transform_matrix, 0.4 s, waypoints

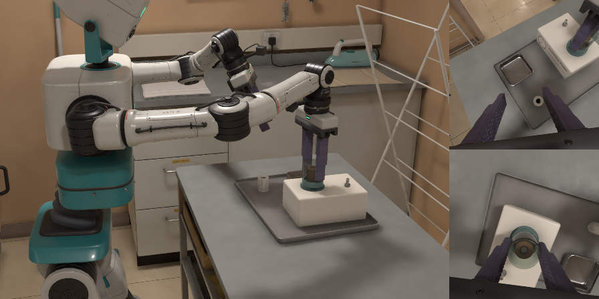R 601 -120 133, 0 0 -100, -28 96 0, 52. L 518 94 202, 44 -14 -89, -30 -95 1, 70. Base. Camera 166 -1543 758, 13 92 -36, 99 -14 0
right matrix: -0.961 -0.278 0.000 0.601 -0.278 0.961 0.000 -0.120 0.000 0.000 -1.000 0.133; gripper: 0.052
left matrix: 0.848 -0.302 0.436 0.518 -0.266 -0.953 -0.143 0.094 0.459 0.005 -0.888 0.202; gripper: 0.070
base: 0.000 0.000 0.000

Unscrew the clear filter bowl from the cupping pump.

right matrix: -0.410 -0.912 0.000 0.601 -0.912 0.410 0.000 -0.120 0.000 0.000 -1.000 0.133; gripper: 0.043
left matrix: 0.848 -0.302 0.436 0.518 -0.266 -0.953 -0.143 0.094 0.459 0.005 -0.888 0.203
